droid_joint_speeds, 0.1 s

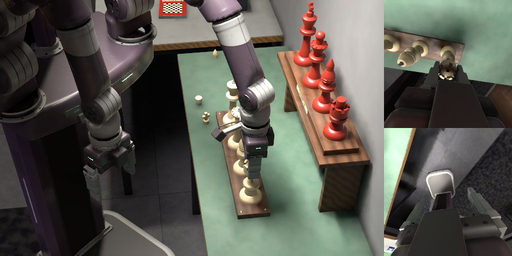R joints -8 15 24 129 0 12 8, 316 -152 202, 0 0 -100, 0 -100 0, 94. L joints -7 40 32 76 0 31 52, 495 137 131, 0 0 -100, 71 -70 0, 41. Torso joints 806. Base. Camera 1048 -726 1163, -49 57 -66, 77 64 -2

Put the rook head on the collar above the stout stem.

[0.00, 0.01, 0.00, -0.01, 0.00, 0.01, 0.00, 0.00, -0.01, 0.03, -0.01, -0.02, 0.00, 0.01, 0.00, 0.62, -0.001, 0.000, 0.000, 0.00]
